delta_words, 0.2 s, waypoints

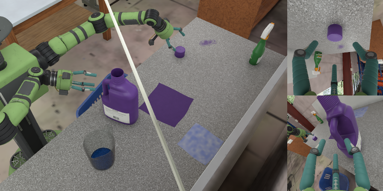R -209 885 800, 96 26 9, 9 0 -100, 56. L 178 968 1177, 59 79 18, -63 31 71, 94. Camera 1070, 1 77 64, 100 -1 0

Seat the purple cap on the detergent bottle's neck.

R right 37 down 10 away 4 tipaway 0 L right 23 down 31 away 4 tipaway 0
